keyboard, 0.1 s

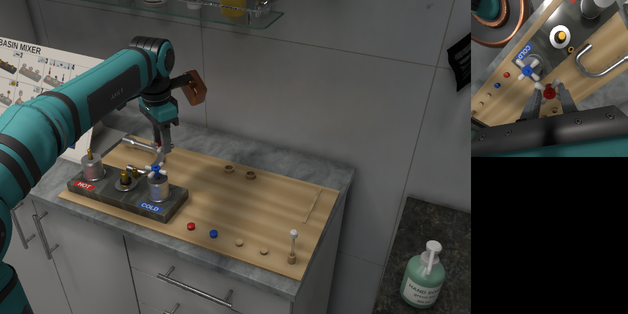R -183 621 922, 0 100 0, -57 0 82, 33. Base. Camera 779, -1 58 81, 100 1 0

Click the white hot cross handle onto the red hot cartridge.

> a23 r4 w4 e2 x31
